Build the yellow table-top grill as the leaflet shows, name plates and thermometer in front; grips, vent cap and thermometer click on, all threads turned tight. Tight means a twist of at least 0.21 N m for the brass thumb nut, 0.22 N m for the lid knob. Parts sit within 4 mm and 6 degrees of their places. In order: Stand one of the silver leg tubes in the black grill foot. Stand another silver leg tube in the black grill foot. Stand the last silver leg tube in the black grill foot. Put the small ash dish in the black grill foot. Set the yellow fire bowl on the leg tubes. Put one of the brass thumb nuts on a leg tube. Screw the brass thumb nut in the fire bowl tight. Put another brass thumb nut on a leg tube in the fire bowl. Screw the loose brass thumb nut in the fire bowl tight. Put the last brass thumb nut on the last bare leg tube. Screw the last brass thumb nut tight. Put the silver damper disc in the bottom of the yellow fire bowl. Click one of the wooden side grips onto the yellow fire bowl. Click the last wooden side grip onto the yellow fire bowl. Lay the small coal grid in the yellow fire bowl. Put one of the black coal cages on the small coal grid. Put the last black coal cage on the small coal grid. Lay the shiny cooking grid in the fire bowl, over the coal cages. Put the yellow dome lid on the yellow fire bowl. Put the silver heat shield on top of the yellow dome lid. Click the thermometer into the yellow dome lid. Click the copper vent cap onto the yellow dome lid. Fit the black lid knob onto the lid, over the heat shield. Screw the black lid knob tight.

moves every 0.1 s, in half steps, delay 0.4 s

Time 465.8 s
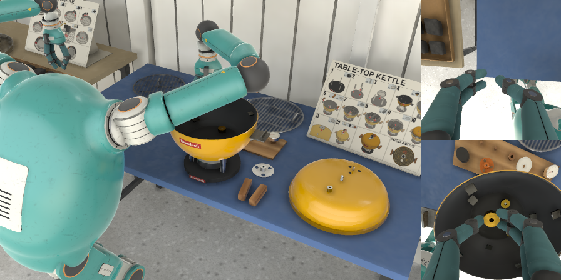C535 R497690586501600499600499493020t500480645i512517646m488517647e525633519 L358682643500600500587499451015t500516645i512485646m488485646e290634613

R476538457498432501500
R484524472500456503500
R491512487500478503500
R497504497
hold
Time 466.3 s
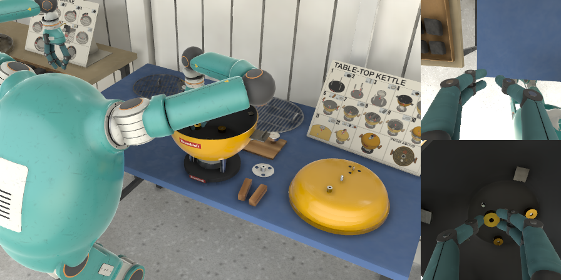C535 R487704569502600500568499574020t500480645i512517646m488517647e528637510 L358682643500600500587500451015t500516645i512485646m488485646e290633613

hold
hold
R498504501499502498500
R495506504
R495508504500500497500
R495508504
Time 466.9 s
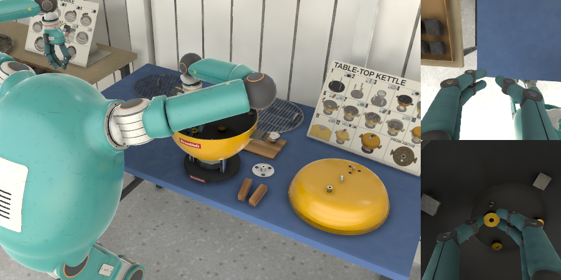C535 R485706567501600500556499583020t500480645i512517646m488517647e528639507 L358682643500600500587500451015t500516645i512485646m488485646e290633613

R495508504
R495508504
R495508504500500497500
R494508505
R495508504
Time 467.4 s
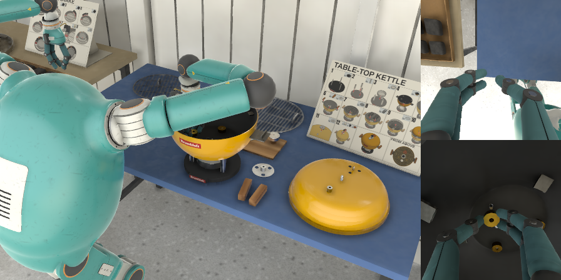C535 R484708568503600500556499583020t500480645i512517646m488517647e528639510 L358682643500600500587500451015t500516645i512485646m488485646e290633613

R498510501
R498510501e500500503
R498510501e498494504
R500508500e498502504
R500510500e500504503
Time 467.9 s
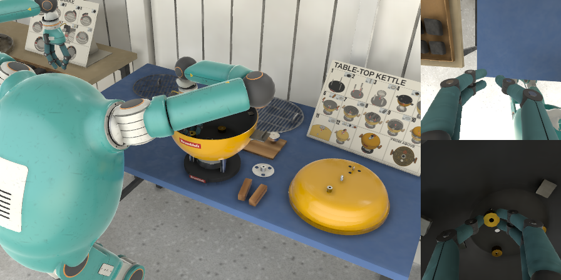C535 R483710569504600500556498583020t500480645i512517646m488517647e528641513 L358682643500600500587500451015t500516645i512485646m488485646e290633613

R502512499
R500510500
R500510500
R502510499
R502500499t500512496i500492498m500487495
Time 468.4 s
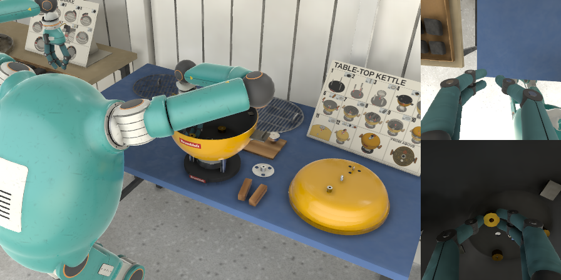C535 R483713569504600500556498583020t500480645i512517646m488517647e528641514 L358682643500600500587500451015t500516645i512485646m488485646e290634613

hold
hold
hold
hold
hold
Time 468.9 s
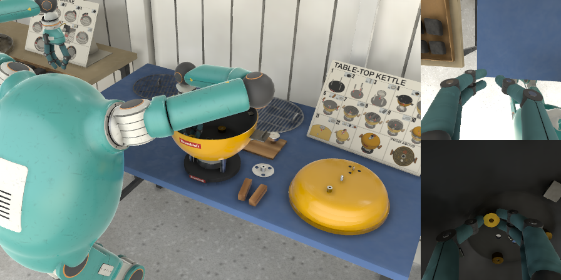C535 R482714569504600500556497583019t500480645i512517646m488516646e528641514 L358682643500600500587500451015t500516645i512485646m488485646e290634613

R502500499502520499500t500514495m500486494
R502500499502544499500t500515495i500491497
R500500500502572499500m500485494
R500500500504594499500
R500502500504606499500e497496500
R500502500504608499500
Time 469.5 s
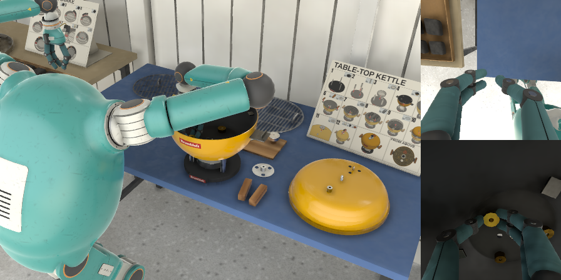C535 R482714569504600500564497576020t500480645i512517646m488516646e528641514 L358682643500600500587500451015t500516645i512485646m488485646e290634613

R500500500503608497500
R500500500504608499500
R500502500504608499500e497496503
R500502500504606499500
R500500500503608497500
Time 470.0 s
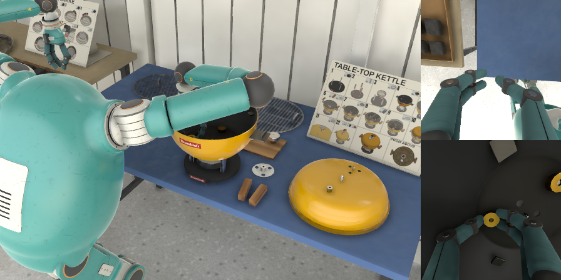C535 R482714569504600500600496496019t500480645i512517646m488516646e528641514 L358682643500600500587500451015t500516645i512485646m488485646e290634613

R500500500503608497500e498498504
R500502500504608499500
R500500500506608498500
R500500500504608499500e495494504
R501502502504608499500
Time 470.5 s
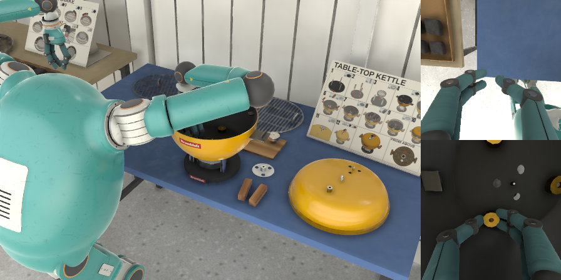C535 R482714569504600500549498413019t500480645i512517646m488516646e528641514 L358682643500600500587500451015t500516645i512485646m488485646e290633613

R501500502504608499500
R501500502504608499500
R501502502504608499500e498496501
R501500502504608499500
R501500502504608499500
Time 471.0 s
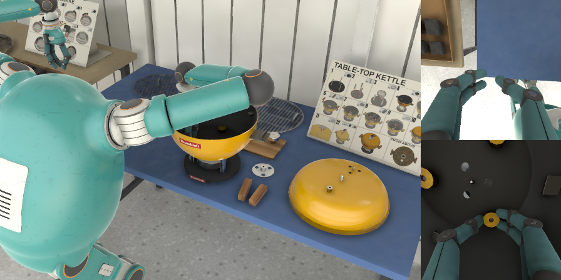C535 R483714569504600500452502413019t500480646i512517646m488516646e528640514 L358682643500600500587500451015t500516645i512485646m488485646e290634613

R501500502503608497500
R501500502503608497500e500498503
R503500500504600499500
R503500500504562499500
R501500502502522499500
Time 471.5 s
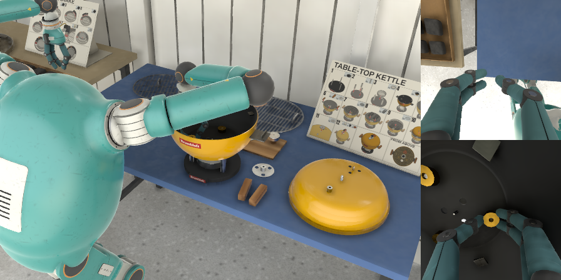C535 R483714569504600500400504495019t500480646i512517646m488516646e528640514 L358682643500600500587500451015t500516645i512485646m488485646e290634613

hold
hold
R501502502499492498500t500512496i500494498m500489496
R501502502499478498500t500504499i500498500m500496499
R501500502497438500500t500499500i500501500m500501500e500498500
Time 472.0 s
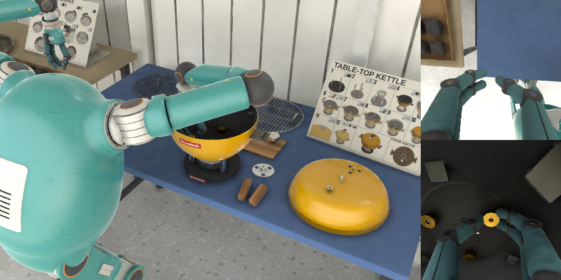C535 R483714569504600500414503551019t500480646i512517646m488516646e528640514 L358682643500600500587500451015t500516645i512485646m488485646e290633613

R501500502496400501500t500498500i500502500m500502500
R500502500496386501500t500497500i500502500m500504500e498498501
R500502500496382501500t500496500i500503500m500505500
R500500500496382501500i500504499m500506500
R500500500494382502500
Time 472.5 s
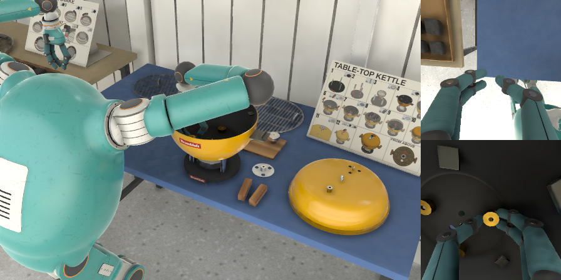C535 R483714569505600500402504521022t500479646i512519647m488516646e528640515 L358682643500600499587500451015t500516645i512485646m488485646e290634613

R497500500496382501500i500502500e498500501
R497500500496382501500
R499498498496382501500
R500500500496382501500e498500501
R499502498496382501500
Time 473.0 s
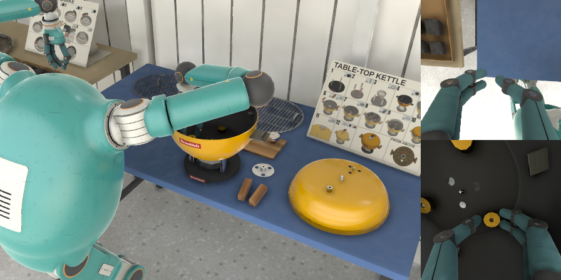C535 R483715569504600500438503422032t500475646i512523646m488523646e528641514 L358682643500600500587500451015t500516645i512485646m488485646e290633613

R499500498496382501500
R500500500496382501500e498500501
R502500499496382501500
R502500499496382501500
R500502497494384500500e500502500
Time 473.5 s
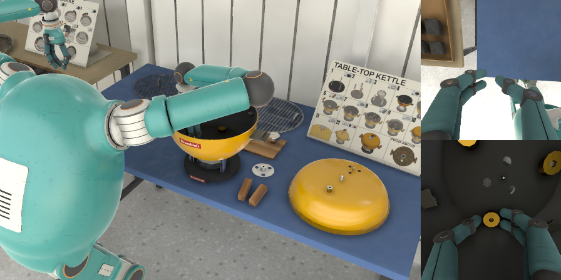C535 R482715569504600500543498410032t500475646i512524647m488524646e528641515 L358682643500600500587500451015t500516645i512485646m488485646e290634613

R500500500496382501500
R500498500494382502500
R502498499494382502500e499500498
R502500499496382501500
R503500500496382501500
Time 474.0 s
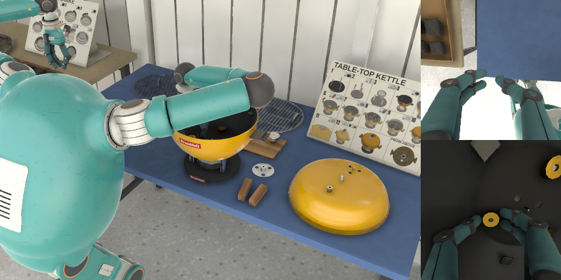C535 R483715569505600500599495487032t500475646i512524647m488524646e528641514 L358682643500600500587500451015t500516645i512485646m488485646e290634613

R500502500496382501500e500502503
R501500502496382501500
R501500502496382501500e500500503
R500500500496384501500
R500500500496390501500
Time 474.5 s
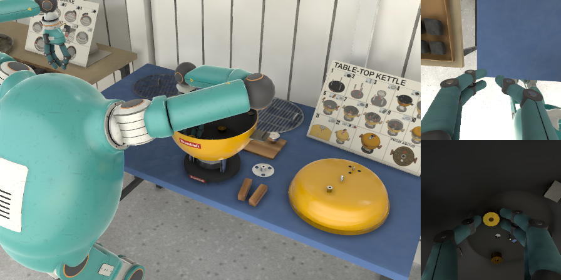C535 R483715569504600500545498589032t500475646i512524647m488524646e529642514 L358682643500600500587500451015t500516645i512485646m488485646e290633613

R500500500497432500500e501498504
R500500500497476500500
hold
R501500502500500500500
hold
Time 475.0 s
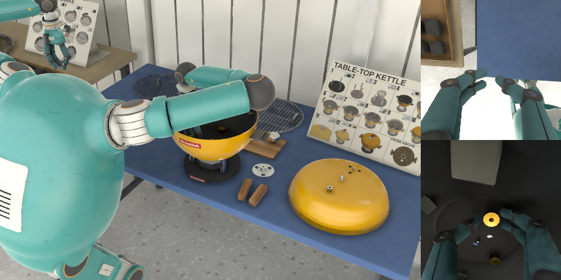C535 R483715569504600500446502584032t500475646i512524647m488524646e529643514 L358682643500600500587500451015t500516645i512485646m488485646e290634613

R500500500t500506499i500496500m500497500
R500500500500502500500i500495500m500496500
R500500500500504500500t500506500i500495500
R500500500500508500500t500505500i500495500m500496500
R500500500500510500500t500499500i500499500m500496501
R500500500502518499500m500496501
